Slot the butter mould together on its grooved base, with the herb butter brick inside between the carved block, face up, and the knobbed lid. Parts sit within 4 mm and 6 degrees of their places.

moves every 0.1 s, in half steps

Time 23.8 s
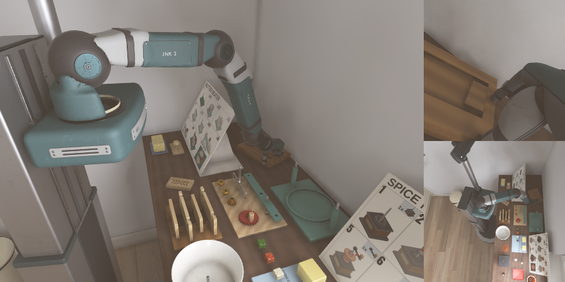C529 R566657493507597524589483542043t515503626i516579629m506544571e505535440

Rt501518500i500495499m500500497
Rt502532495i501482493m500500497
Rt501527496i500487494m500500497
R502508499t501524497i499491496
R503500501t502512498i500502499m501500500
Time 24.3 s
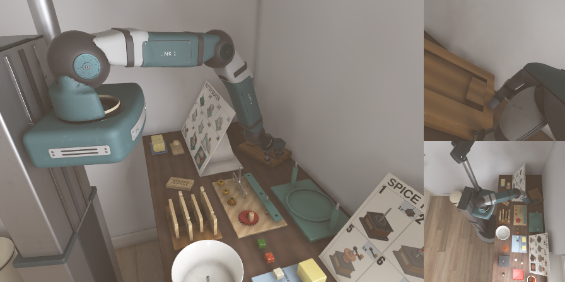C529 R566657492508597523589483543025t514515625i516567624m506544566e505534440

R502482499t502507499i499506501m500500504
R504460491499500498500t501490500i499521501m500500506
R505442479496498497500t501486500i499521501m500500506
R502444452487494496500i500515500m500500505
R501448426480492492500t500494499
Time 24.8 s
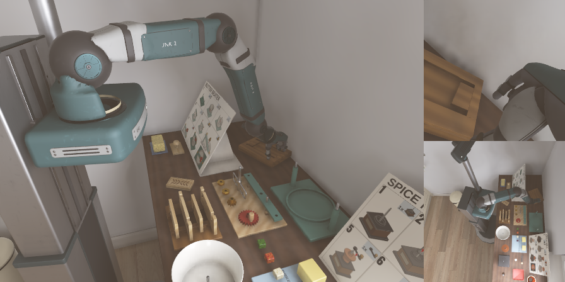C529 R567647487509598518588483545046t515505625i515589626m506544573e507522438

R497452410478490491500
R492452405476490492500
R491452406476488492500
R487452408474488493500
R484452407474488493500
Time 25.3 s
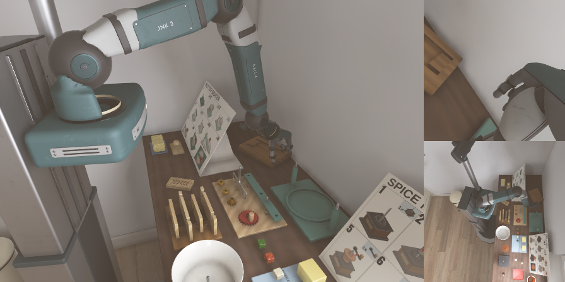C529 R565634462517599499581487557048t515504624i515590626m506544575e508503428

R480452407475488495500
R475452407475486495500
R475452410473486496500
R475456419476488497500
R477464433481490498500
